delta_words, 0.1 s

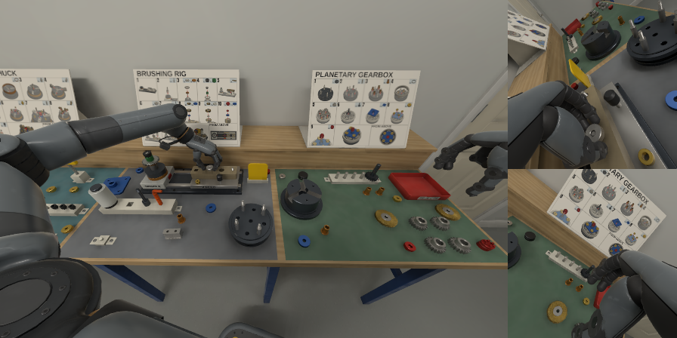R 445 256 263, 0 100 0, 9 0 100, 62, tips 17 7 124, 27 86 125, 6 86 125, -13 40 67. L -179 449 511, -1 100 0, -100 -1 -6, 26, tips 18 -26 123, 25 -68 124, 6 -68 124, -14 -43 57. Base. Head 15 42. Camera 1401, 0 67 74, 100 0 0

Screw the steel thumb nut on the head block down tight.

R right 1 down 1 open 1t500500500i500500500m500500500r500500500 L right 1 ccw 23 open 9t500505500i500495500m500494500r500501505 B500500500
